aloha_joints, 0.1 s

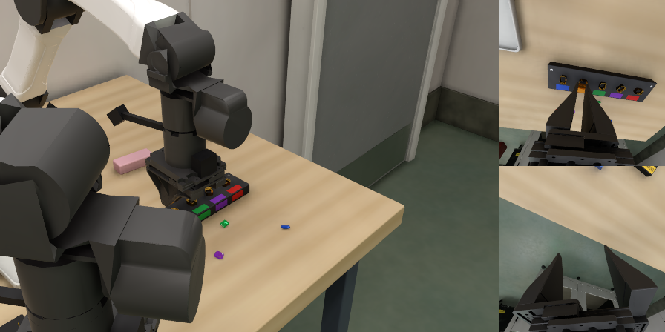R joints 1 26 72 83 89 -2, 397 -295 972, -3 2 -100, -5 100 2, 75. L joints 30 37 71 72 90 -6, 398 111 900, 0 0 -100, 59 81 0, 13. Camera 604 -558 1400, -11 84 -54, 99 14 2
[0.521, 0.653, 1.241, 1.251, 1.567, -0.113, 0.18, 0.012, 0.458, 1.261, 1.450, 1.554, -0.035, 1.00]

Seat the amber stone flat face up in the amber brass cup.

[0.522, 0.653, 1.242, 1.244, 1.567, -0.115, 0.17, 0.012, 0.458, 1.261, 1.450, 1.554, -0.035, 1.00]
